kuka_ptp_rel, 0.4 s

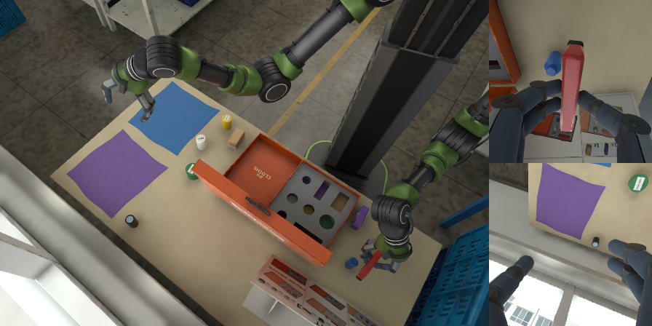R joints 47 39 93 -26 -79 -145, 504 -751 1209, 20 -28 -94, -4 95 -29, 85, tips 0 -52 145, 12 51 146, -12 51 146. L joints -27 18 84 -41 -92 -88, 595 42 939, 19 -8 -98, 41 91 0, 13, tips 0 15 144, 12 -16 146, -12 -16 146. Torso joints 725. Base. Camera 921 -260 1964, -43 -15 -89, -35 94 1

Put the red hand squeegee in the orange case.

R: PTP_REL {A1 -0.02, A2 0.02, A3 -0.05, A4 -0.02, A5 0.02, A6 0.02}
R: GRIP(84.8)
L: PTP_REL {A1 -2.11, A2 -2.31, A3 4.02, A4 3.27, A5 5.65, A6 -10.29}
L: GRIP(0.0)
